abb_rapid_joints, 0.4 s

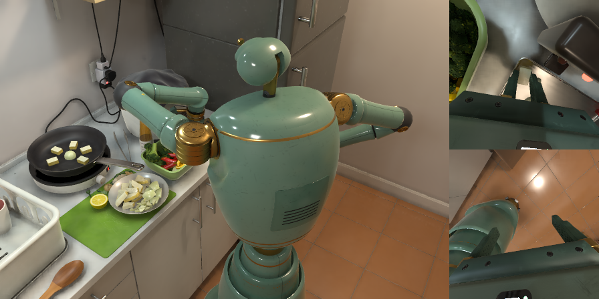R joints -17 74 -36 136 50 -77 84, 182 -321 711, 0 0 -100, 0 -100 0, 110. L joints 107 27 -113 110 110 -89 161, 451 116 886, 9 11 -99, 77 -64 0, 24. Torso joints 288. Base. Camera -798 551 1869, 71 -33 -61, -41 -91 1
T_ROB_R: MoveAbsJ [-16.9,73.7,-36.0,136.0,50.4,-76.9,84.2], vmax, fine, tool0;
T_ROB_R: g_MoveTo 110.0;
T_ROB_L: MoveAbsJ [106.9,26.5,-112.9,110.2,110.1,-89.3,160.9], vmax, fine, tool0;
T_ROB_L: g_MoveTo 23.8;
Set_torso [288.2];
Set_base [0.0,0.0,0.0];

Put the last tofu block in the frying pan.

T_ROB_L: MoveAbsJ [106.9,26.5,-112.9,110.1,110.1,-89.3,160.8], vmax, fine, tool0;
T_ROB_L: g_MoveTo 20.8;
Set_base [0.0,0.1,0.0];
